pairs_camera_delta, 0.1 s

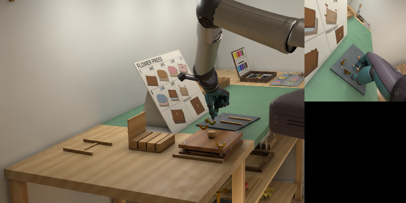R 239 49 1816, 9 95 31, 48 -31 82, 4, tips 15 33 124, 16 61 125, 7 43 74, -10 40 66, -22 39 59. Base. Camera 505, -4 -98 -22

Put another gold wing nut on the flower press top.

position x=+1 y=+3 z=+1 rotation rx=+0.0 ry=+0.5 rz=+0.1 grip=-1 thumb thumb_x=+0 thumb_y=+0 thumb_z=+0 index index_x=+0 index_y=+0 index_z=+0 middle middle_x=+0 middle_y=+0 middle_z=+0 ring ring_x=+0 ring_y=+0 ring_z=+0 little little_x=+1 little_y=+0 little_z=+0
